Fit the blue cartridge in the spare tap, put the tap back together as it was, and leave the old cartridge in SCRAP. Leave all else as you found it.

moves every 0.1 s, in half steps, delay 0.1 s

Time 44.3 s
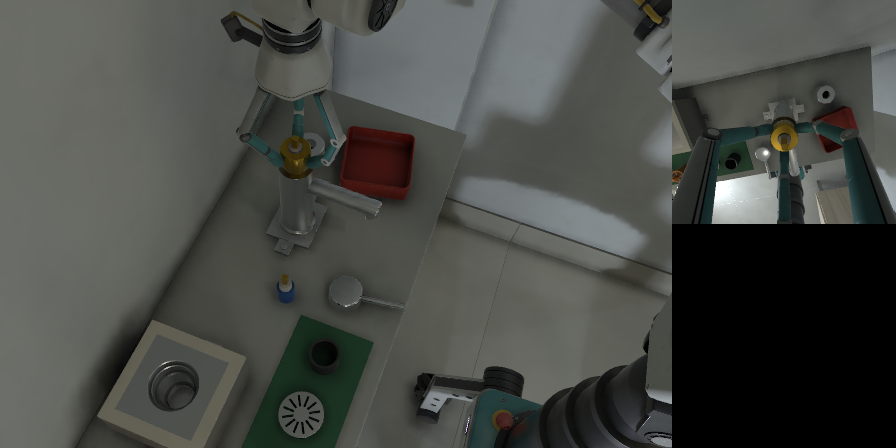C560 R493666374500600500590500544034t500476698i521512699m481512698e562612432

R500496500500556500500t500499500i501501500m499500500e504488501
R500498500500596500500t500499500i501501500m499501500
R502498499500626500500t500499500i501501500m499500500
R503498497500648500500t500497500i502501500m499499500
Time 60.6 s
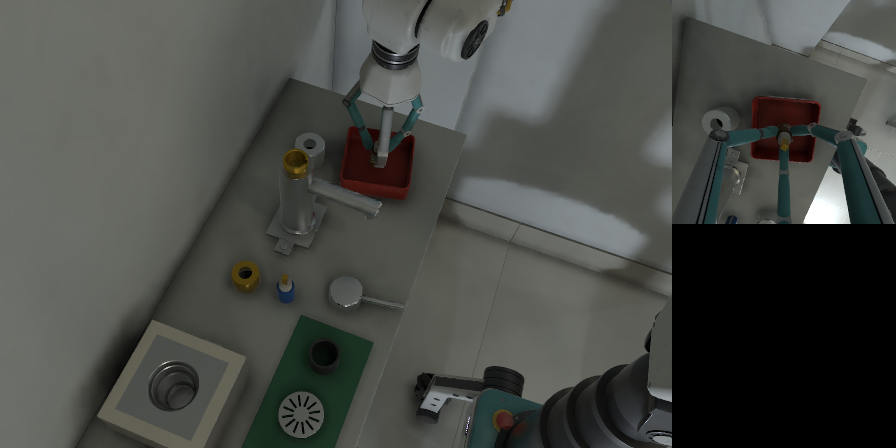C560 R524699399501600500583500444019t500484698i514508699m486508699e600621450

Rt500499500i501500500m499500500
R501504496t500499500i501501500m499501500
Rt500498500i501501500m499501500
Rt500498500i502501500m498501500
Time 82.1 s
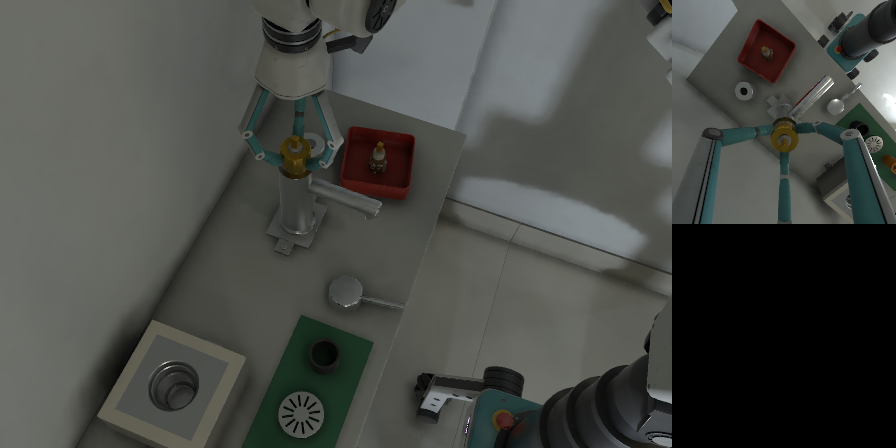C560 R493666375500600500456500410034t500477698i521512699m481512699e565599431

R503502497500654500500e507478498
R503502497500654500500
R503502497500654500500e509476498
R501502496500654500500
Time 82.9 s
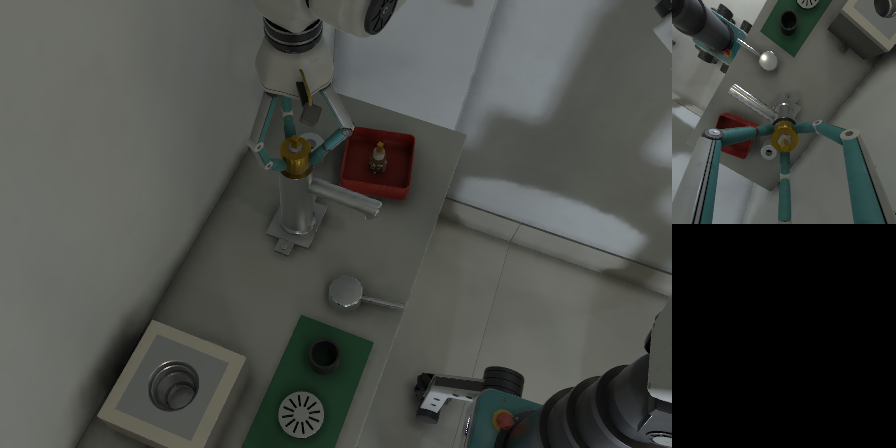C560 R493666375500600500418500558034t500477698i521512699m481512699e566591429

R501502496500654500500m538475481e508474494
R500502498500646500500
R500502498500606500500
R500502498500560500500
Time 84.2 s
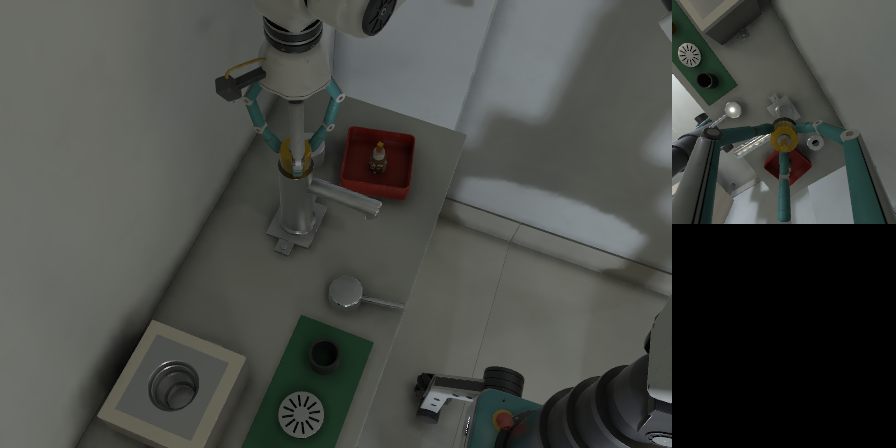C560 R493666374500600500483500599039t500475698i523514699m478513699e567587428

R500498498500380500500t500498500i502501500
R501498496502356500500t500497500m499502500
R503498497502348500500t500498500i502501500m499501500e494530509
R503498497502344499500t500499500
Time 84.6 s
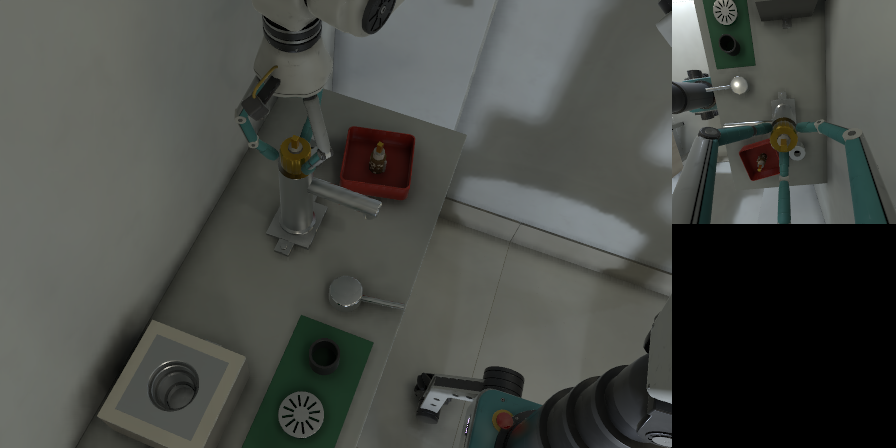C560 R493666374500600500421500562043t500472698i524515699m477514699e567591429

R502496499500344498500t500499500i501501500m497501500
R500498498500342498500t500499501i501501500e494528507
R500498498500342500500t500498501
R501498496500342500500i501500501
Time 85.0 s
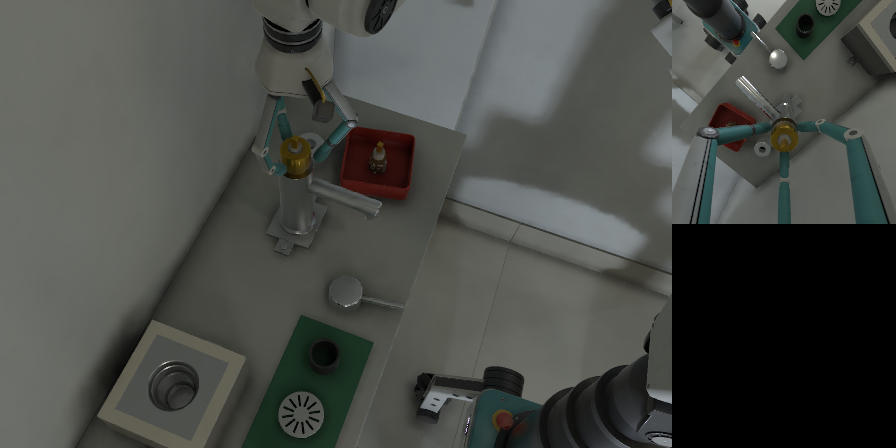C560 R493666375500600500401500489046t500471699i525515699m475515699e566595430

R501498496500344500500m499500501e498526508
R503498497500344498500
R500498498500344500500
R503498497500342500500e497526505
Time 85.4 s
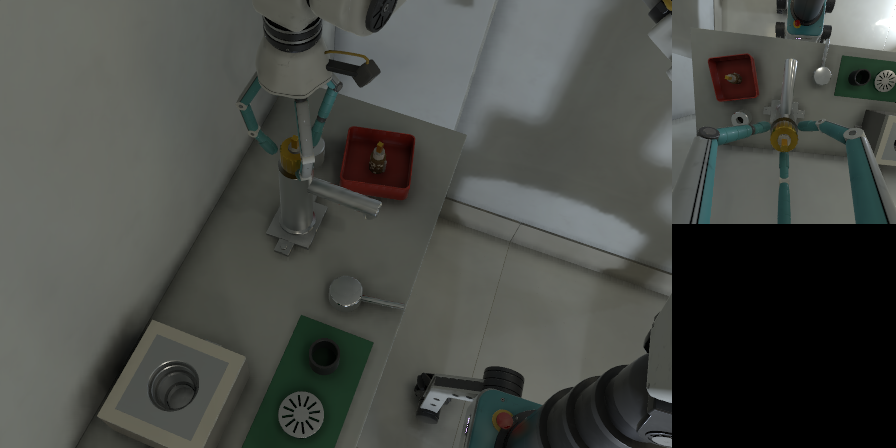C560 R493666374500600500456500410048t500470699i526515700m473515700e565599431

R500498498502342500500
R501498496502342500500e497520503
R501498496502342500500
R503496497500342500500e499518504
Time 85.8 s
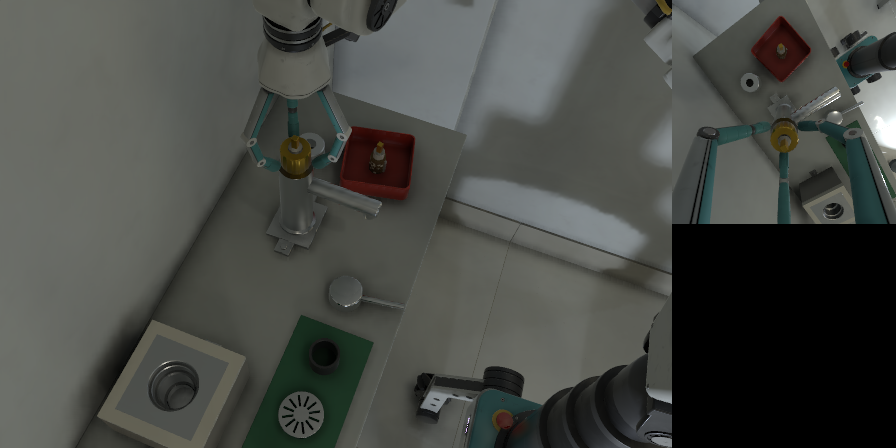C560 R493666374500600500542500409048t500470699i526515700m473515700e564603431

R503498497500344498500
R500498498500344500500
R500498498500344500500e499520504
R503498497500342500500
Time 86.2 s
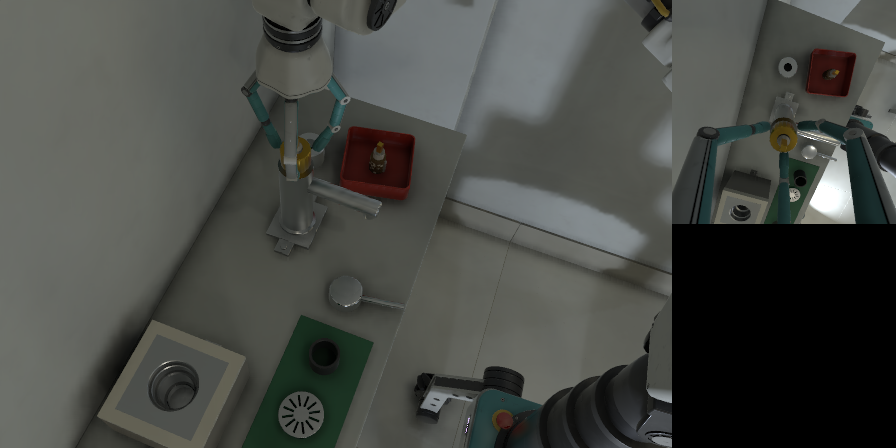C560 R493666374500600500597500476048t500470699i526515700m473515700e563606432

R503496497502348500500
R501498496502380500500
R500498498500418500500t500502501i497498500m503498500e501506502
R500498498500456500500t500504501i495497500m505497500
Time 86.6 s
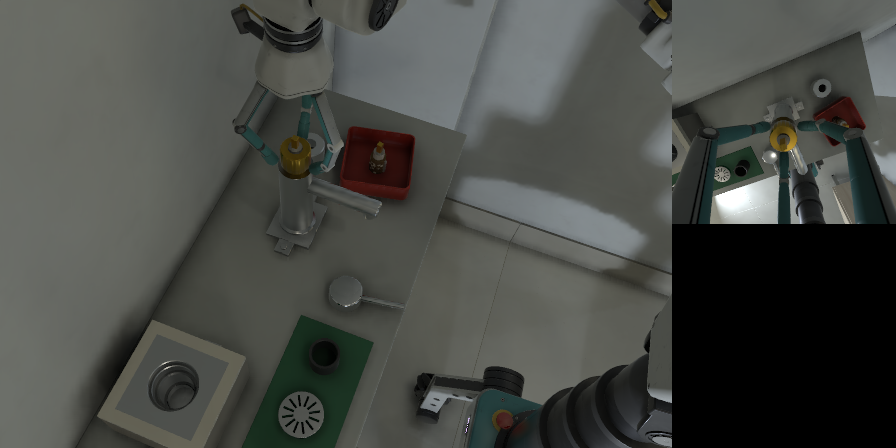C560 R493666374500600500589500546047t500470699i526515700m474515700e563608432

R503498497500478500500t500505500
R501498496500494500500t500501500i499499500m501499500
R501498496500508500500t500511497i487492496m513492496
R500498498500552500500t500521493i474485490m525485490
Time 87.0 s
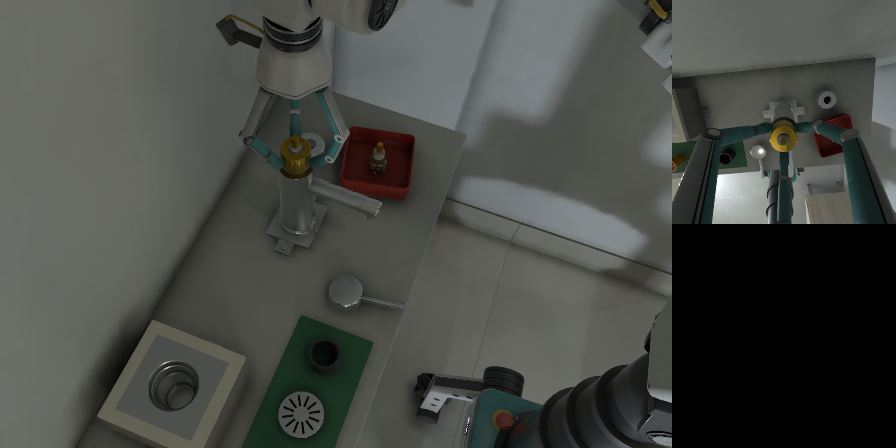C560 R493666374500600500584500554040t500473700i522513700m477513700e563608432

R500498498500596500500
R500498498500632500500t500521493i472485489m526485490e504490501
R502496499500648500500t500519494i473486489
R502496499502652500500
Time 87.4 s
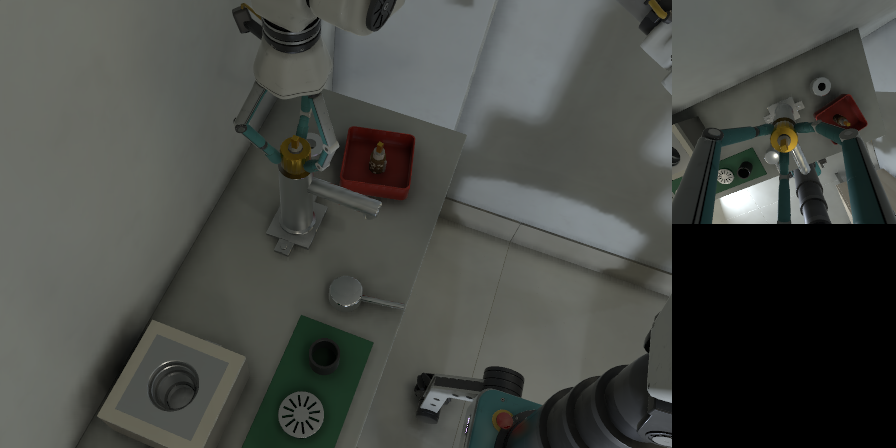C560 R493666374500600500600500494035t500477698i521511699m480512699e563606432

R503496497502654500500m525484490e506480501
R503496497502654500500
R503496497500654502500t500523493i469484488m530482488
R503496497500654502500i468484487
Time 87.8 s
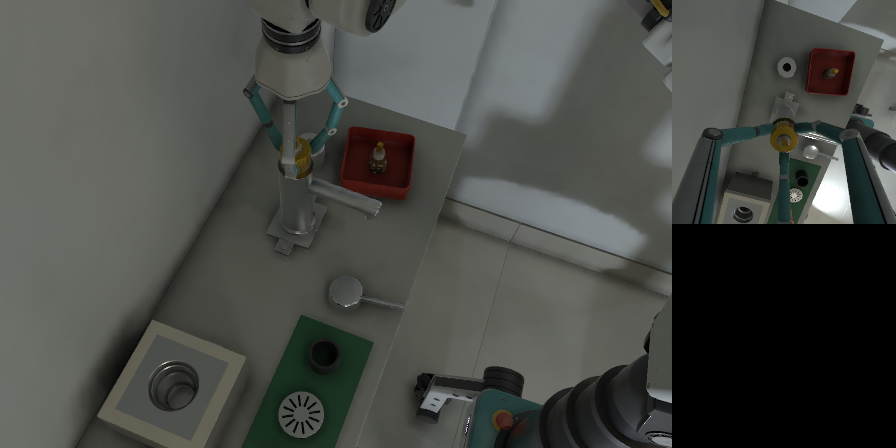C560 R493666374500600500560500420035t500477698i521511699m479512699e564603431

R502496499500654502500e506480499
R503496497500654500500t500522493i469484488m530483488
R503496497500652500500e507474498
R501496496500652500500
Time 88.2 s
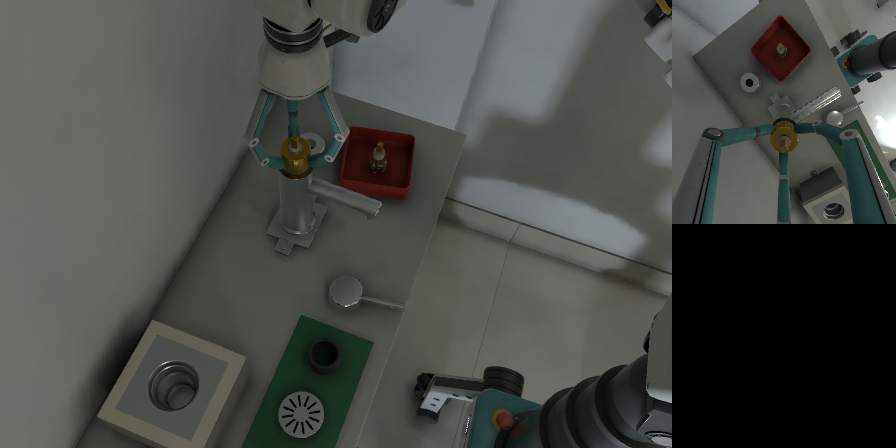C560 R493666374500600500488500401034t500477698i520512699m479512699e565600431

R501496496500654500500t500521493i470485488m529483488e507476498
R501496496500654500500
R501496496500654500500
R502496499500654500500e507480498
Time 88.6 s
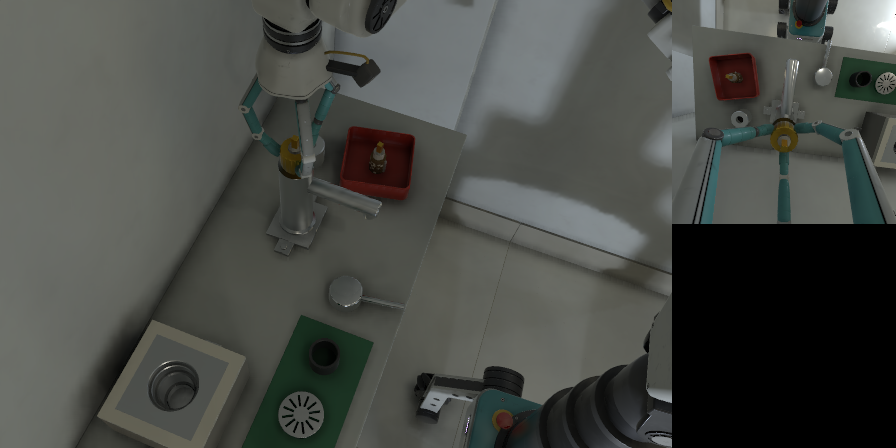C560 R493666374500600500411500454034t500477698i521512699m479512699e565596430

R500496498500654500500
R500496498500654500500t500522493i469484487m530483487e509472496
R500496498502654500500
R501496496502654500500
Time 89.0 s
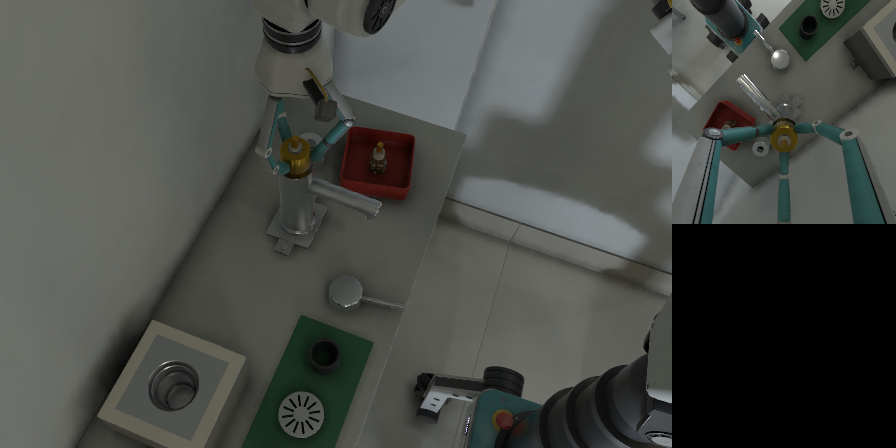C560 R493666374500600500404500528034t500477698i521512699m480512699e566592429

R500496498500654500500e508472494
R502496499500654502500
R502496499500646502500
R502496499500604500500t500524492i466484486m532482486
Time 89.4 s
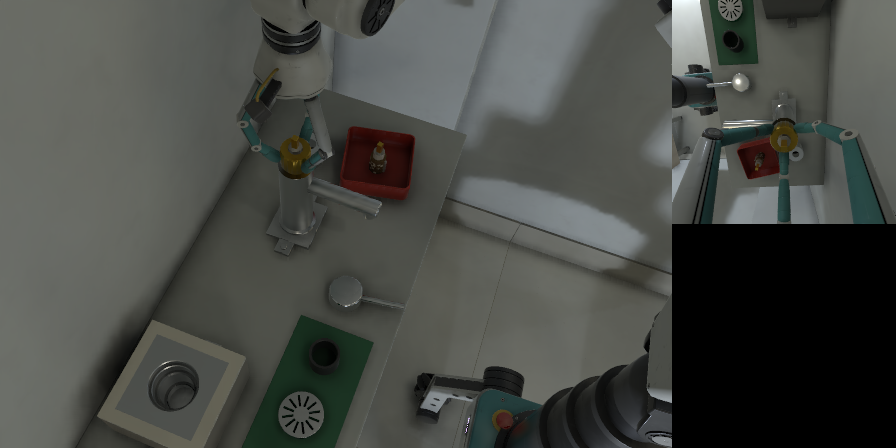C560 R493666374500600500470500595034t500477698i521512699m480512699e567587428

R500496498500558500500t500527491i462482483m535479484
hold
Rt500528490i461481482m537479482
R502496499m537479483
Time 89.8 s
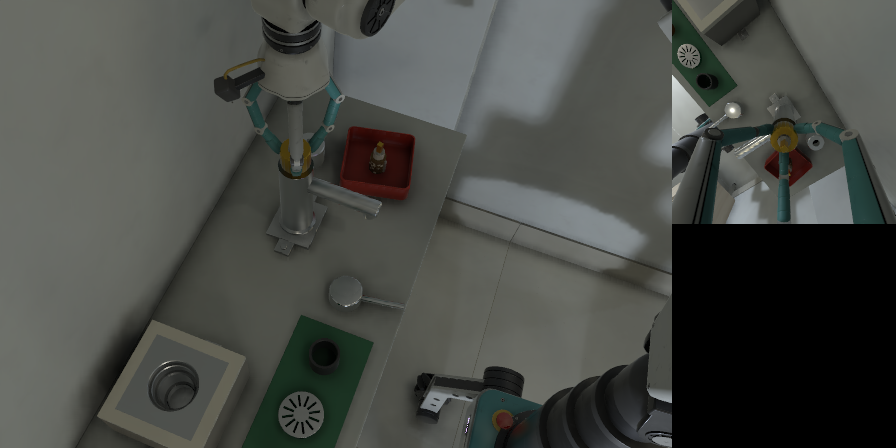C560 R493666374500600500495500600034t500477698i520512699m479512699e567586428

Rt500527491i462481483m537480483
Rt500514496i480490493m520489493
R502496499500498500500t500501500i499500500m500500501
R502496499500484500500t500499500i501500500m499500500
R502496499500464500500t500499500i501501500m499501500
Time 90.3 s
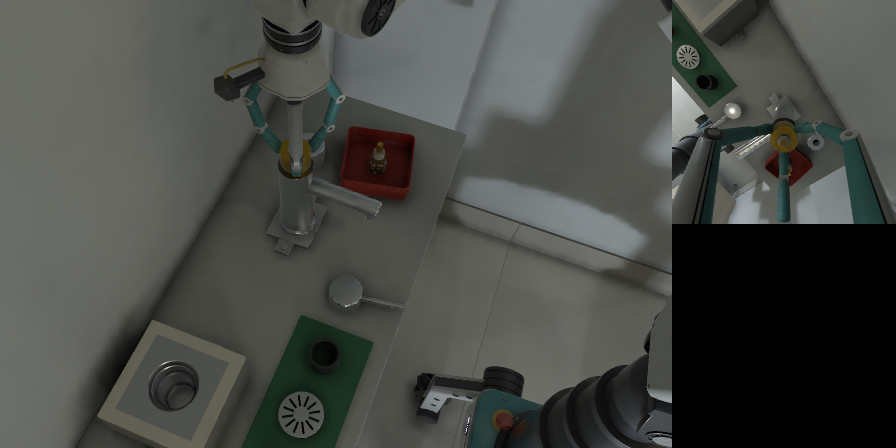C560 R493666374500600500492500600038t500475699i522513699m478512700e567587428

R502498499500432500500t500499499i501501499m499501499e497512503
R501498496500396500500t500498500i502501500m498502500
R501498496500366500500t500497500i503501500m497502500
R501498496500350500500t500498500i502501500m498501500e496528509
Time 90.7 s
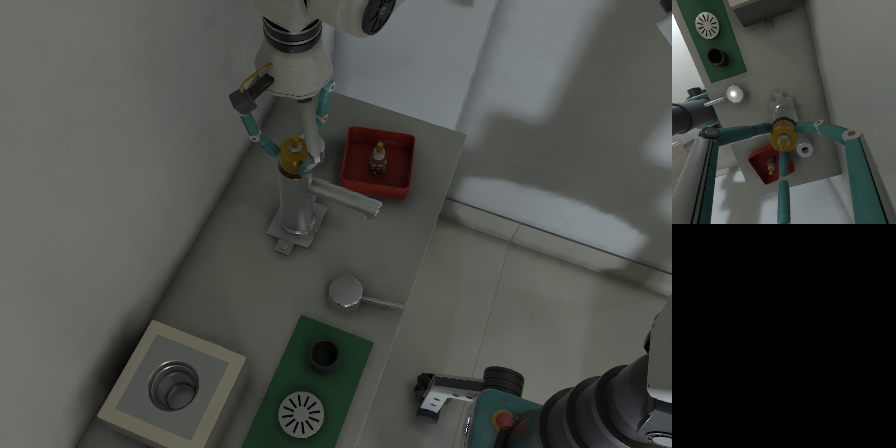C560 R493666374500600500437500577044t500472699i524514699m475514699e567589429

R502500499500346500500t500498500i502501500m498501500
R500498498500344500500
R503498497502344500500t500498501i501501500e494528507
R501498496502342500500m499501500
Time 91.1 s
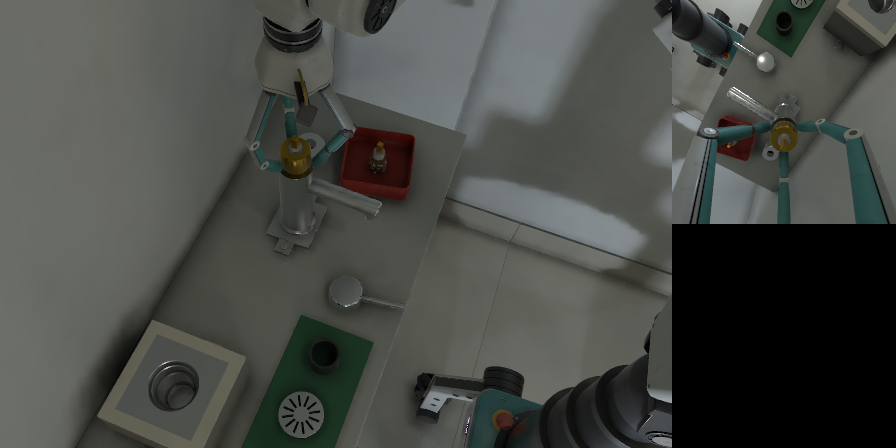C560 R493666375500600500400500500047t500470699i526515699m474515699e566594430

R501498496502342500500
R501498496500342498500e493528504
R501498496500344498500
R501496496500344498500i501500500e497518503
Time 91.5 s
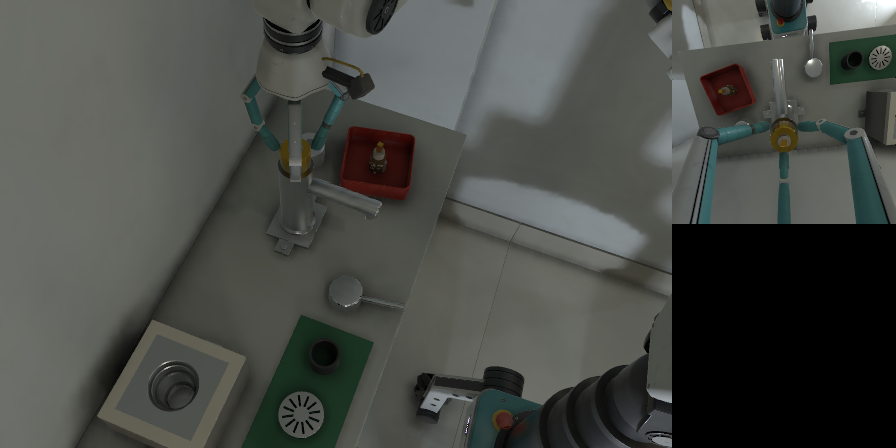C560 R493666374500600500429500430049t500469699i526516699m473515699e565598431

R503498497500344500500
R502496499500342500500
R502498499500342500500e499524506
R500498498500342500500
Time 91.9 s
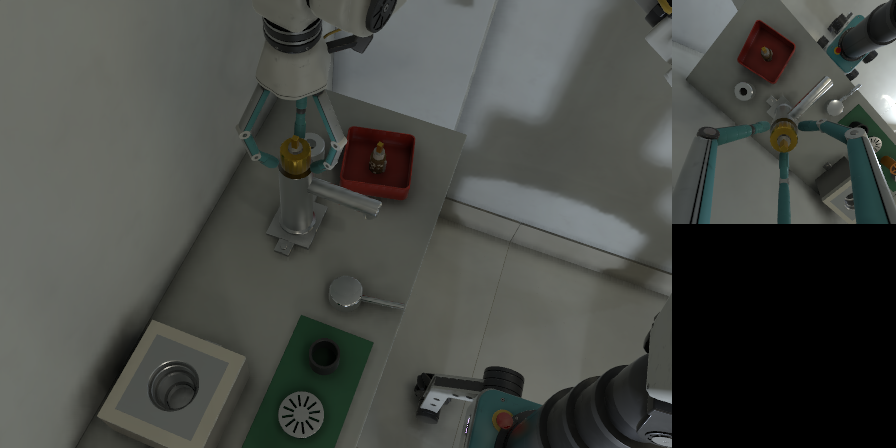C560 R493666374500600500510500401049t500469699i527516699m473515699e564602431

R501498496502342500500
R501498496502344500500e497522503
R501498496500344500500
R501496496500344500500e501514504
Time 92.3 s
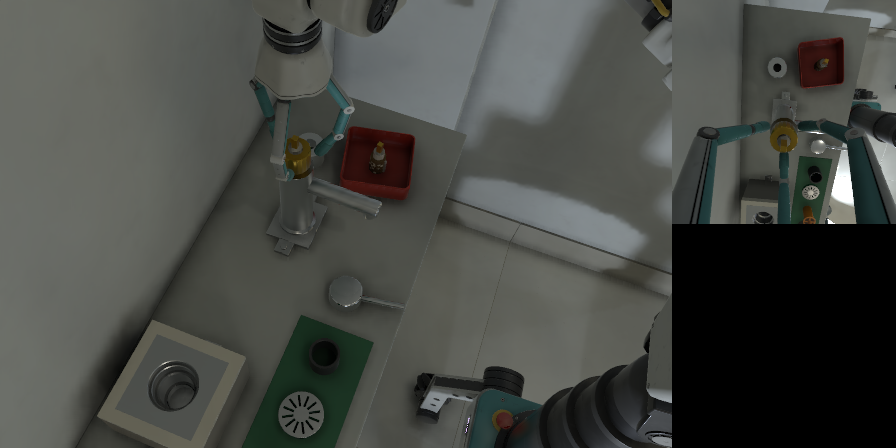C560 R493666374500600500584500445049t500469699i527516699m473515699e563605432

R503498497500342500500
R500498498500342500500
R502498499500362500500
R502498499500400500500e500514502
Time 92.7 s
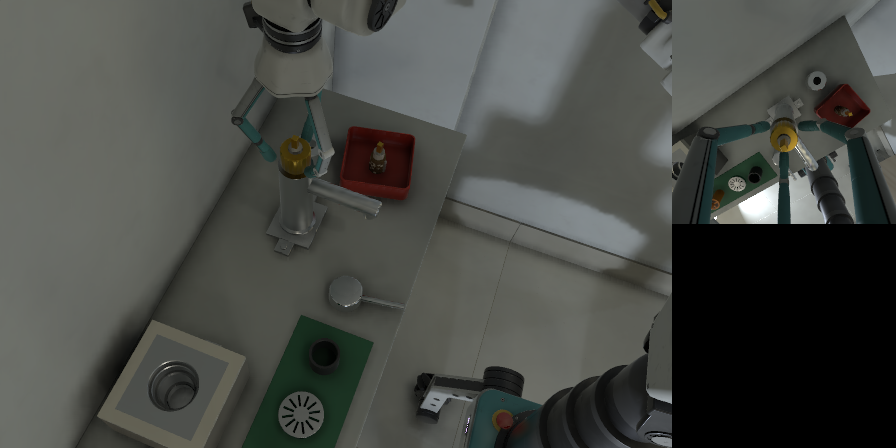C560 R493666374500600500593500537049t500469699i527516699m473515699e563608432

R500498498502438500500t500505500i496498500m504498500
R501498496502468500500
Rt500505500m504498500
R501498496500498500500t500504500i497498500m504498500
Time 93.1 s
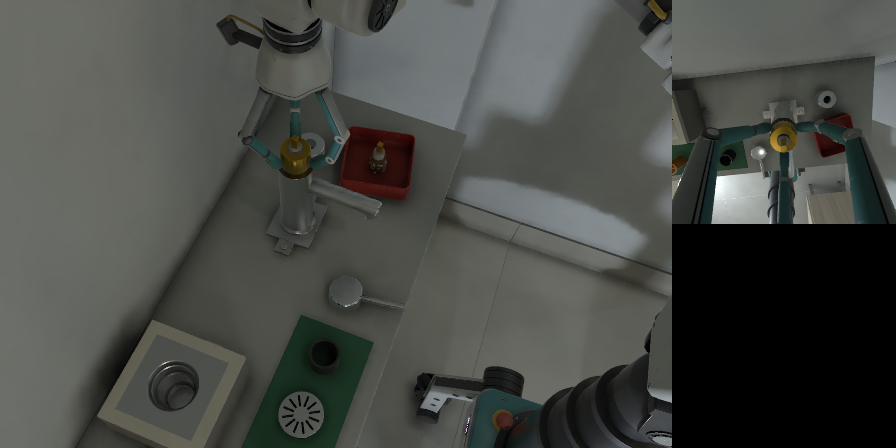C560 R493666374500600501584500554040t500474699i523514699m477514699e562609432

R502498499500528500500i497498500m503498500
R502498499500576500500t500513496i484491495m516490495e505494503
R502498499500618500500t500526491i469483488m531481487
R501498496500642500500t500531488i463480484m536477483e509482504
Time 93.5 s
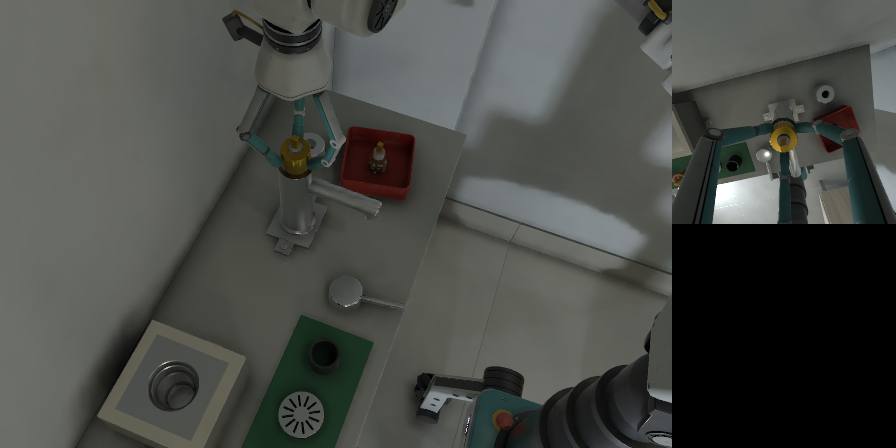C560 R493666374500600500597500525035t500476699i521511699m480513699e563608432

R503496497500650502500t500529489i466481485m534478484
R503496497500652502500t500527490i466482485m533477484
R503496497500654500500i467482486m532477485e506482501
R503496497500654500500t500529489i464481484m534475483
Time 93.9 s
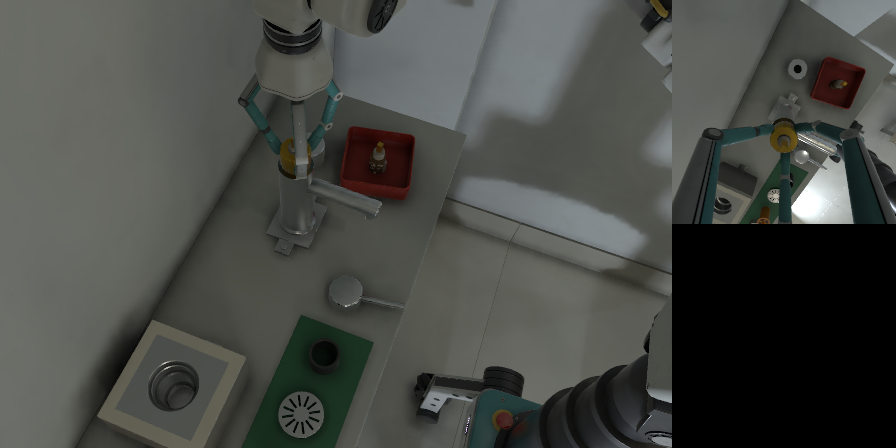C560 R493666374500600500582500443034t500477698i520511698m480514699e564605432

R503496497500654500500t500530489i463481483m535475482
R501496496502654500500
R501496496500654500500i463480483m536474482e506482499
R501496496500654500500
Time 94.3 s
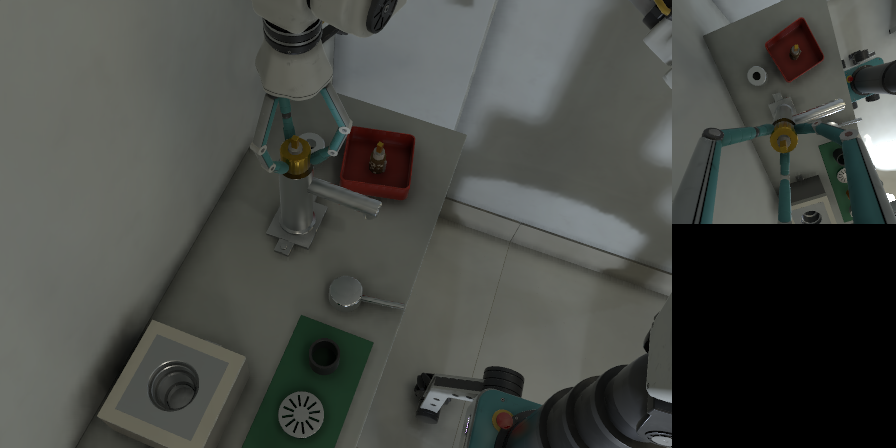C560 R493667374500600500510500400034t500477698i520512698m480513699e564602431

R501496496500652502500e507474498
R500496498502652500500
R500496498502654500500
R500496498500654500500e507478498
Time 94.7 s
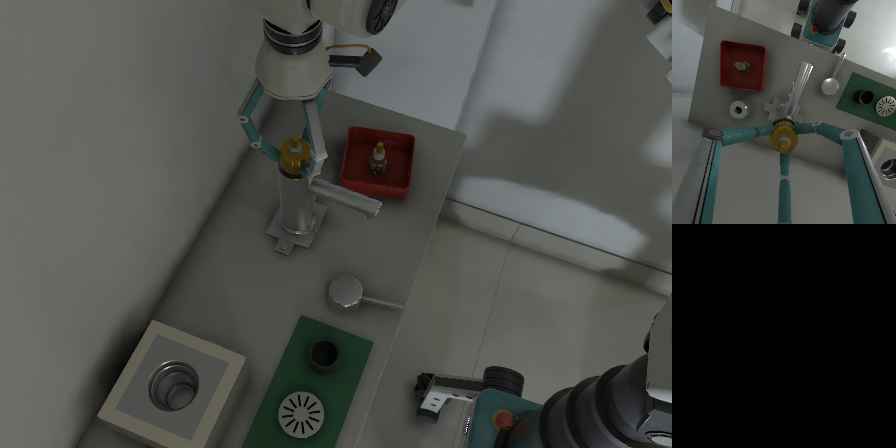C560 R493667374500600501423500436034t500477698i520511698m480513699e565598431

R500496498500654502500
R502496499500654502500i464481483m535474482
R502496499500654500500e507474496
R502496499500654500500
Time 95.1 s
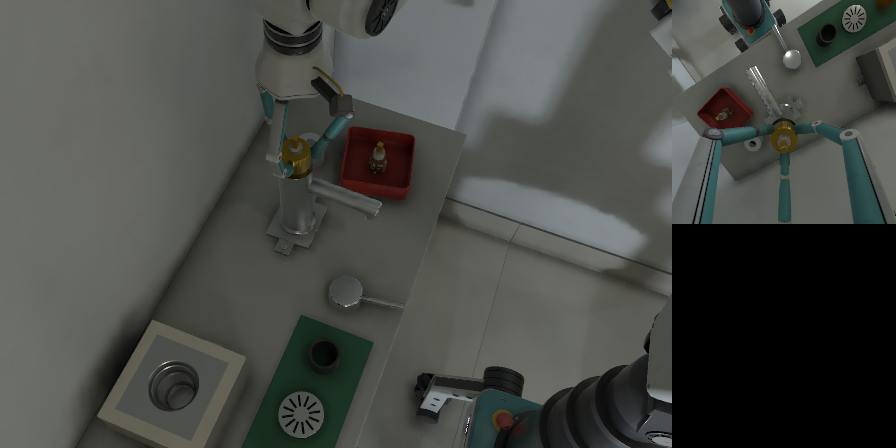C560 R493667374500600500400500507034t500477698i520512698m480513699e566594430

R500496498500654500500
R502496499500654500500i463480483m535473482e506474493
R502496499500654500500
R502496499500654500500
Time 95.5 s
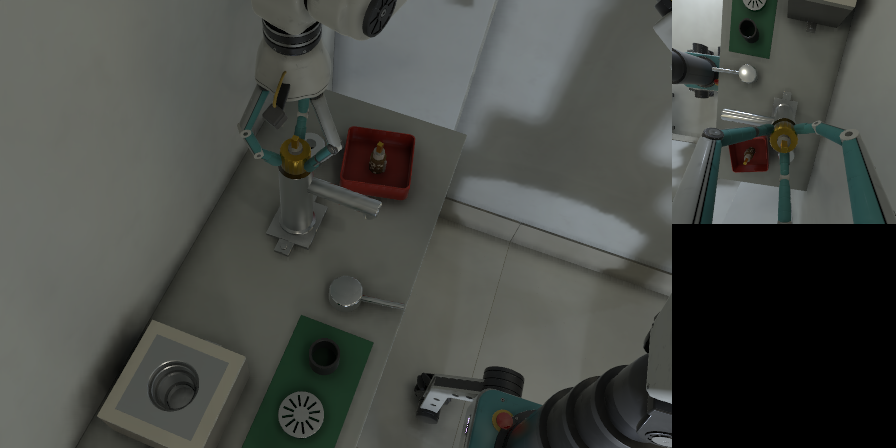C560 R493667374500600500450500587034t500477698i520512698m480513699e567590429

R502496499500628500500
R502496499500580500500
R503496497500538500500
hold
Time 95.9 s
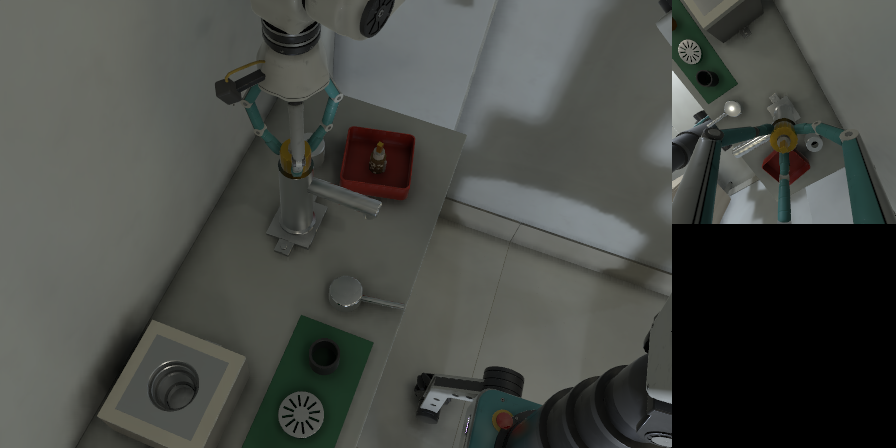C560 R493667374500600500494500600034t500477698i520512698m480513699e567587428

hold
hold
R503496497500498500500t500523492i472485488m527479487
R502496499500492500500t500508498i490495497m510492497
R502496499500474500500t500499500i501500500m499500500e501502502
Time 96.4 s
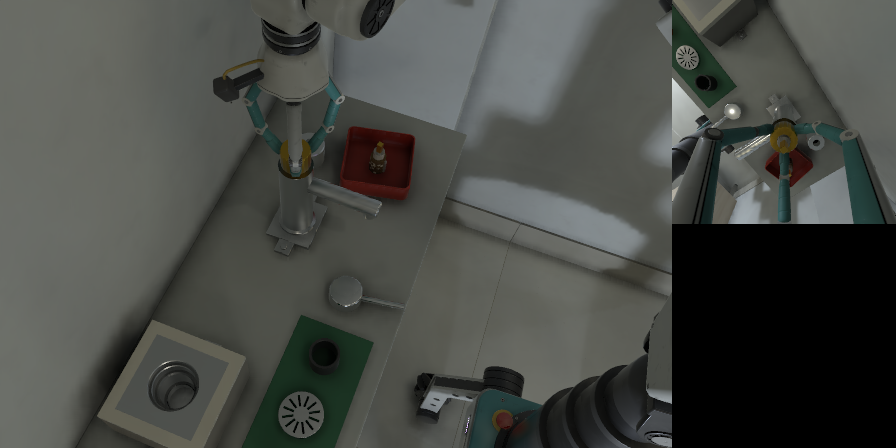C560 R493667374500600500494500600035t500476698i520512698m479513699e567587428

R502496499500450500500t500499500i501500500m499501500
R503496497500412500500t500499500i502500500m499501500
R503498497500380500500t500499500i502500500m499502500e498526510
R503498497500358500500t500497500i502501500m498502500
